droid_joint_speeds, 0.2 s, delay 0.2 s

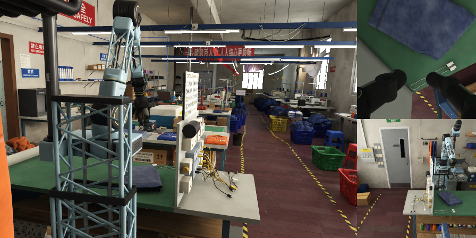R joints 19 12 24 129 -20 35 -28, 557 2 413, 12 -11 -99, 65 76 0, 27, tips 0 -26 176, 30 125 157, 0 24 178, -30 125 157. Torso joints 710. Base. Camera -1034 -521 702, 97 18 -15, 18 -98 3

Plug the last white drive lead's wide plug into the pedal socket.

[-0.41, 0.39, -0.39, -0.38, -0.04, 0.18, 1.44, 0.82, 0.000, 0.000, 0.000, 0.000, 0.000, 0.000, 0.000, 0.000, 0.000, 0.000, 0.000, 0.000, 0.000, 0.000, 0.000, 0.00]
